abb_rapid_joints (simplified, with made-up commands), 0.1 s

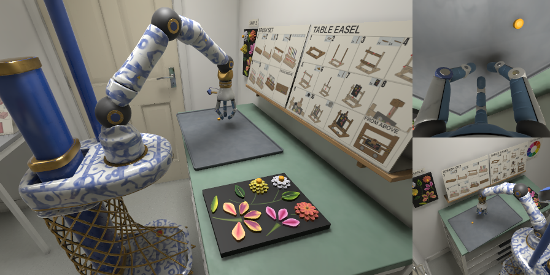R joints -17 37 12 90 -9 54 15, 516 222 74, -1 -1 -100, 95 32 -1, 25, tips 0 -20 147, 18 10 147, -18 10 146. Torso joints 529. Base. Camera 260 -673 470, 14 86 -49, 98 -20 -6
MoveAbsJ [-17.3,36.7,12.5,90.5,-9.4,54.2,14.5], v10, fine, tool0;
g_MoveTo 24.6;
Set_thumb [0.0,-20.0,146.6];
Set_index [17.7,10.3,146.8];
Set_middle [-17.7,10.0,146.3];
Set_torso [528.6];
Set_base [0.0,0.0,0.0];

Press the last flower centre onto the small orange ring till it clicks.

MoveAbsJ [-22.6,39.5,12.7,85.6,-9.6,56.1,19.2], v300, fine, tool0;
Set_thumb [0.0,-19.8,146.8];
Set_index [17.3,10.3,146.2];
Set_middle [-18.2,10.3,146.5];
Set_base [0.0,-0.2,0.0];
